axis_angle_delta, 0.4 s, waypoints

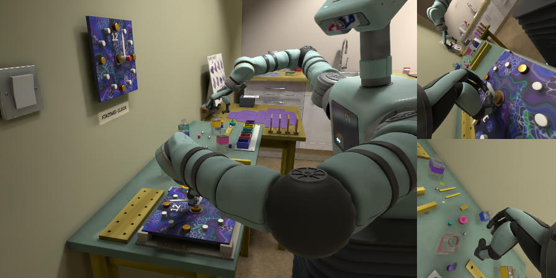R 469 -382 144, 0 0 -100, 100 0 0, 16, tips 13 19 90, 14 60 91, 5 36 62. L 491 114 53, 10 -10 -99, 14 99 -8, 3, tips 15 -28 90, 16 -50 92, 5 -38 52. Base. Camera 393 710 430, 10 -94 -34, -99 -10 -1

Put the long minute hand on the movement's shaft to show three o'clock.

right position: 0.0 0.0 0.0; rotation: 0.99 -0.10 -0.02 0.3; thumb: 0.0 0.0 0.0; index: 0.0 0.0 0.0; middle: 0.0 0.0 -0.1
left position: 0.0 0.0 -0.8; rotation: -1.00 -0.01 -0.05 0.1; gripper: 0.0; thumb: 0.0 -0.6 -0.2; index: 0.1 0.6 -0.3; middle: 0.0 0.0 0.0
base: 0.0 0.0 0.0
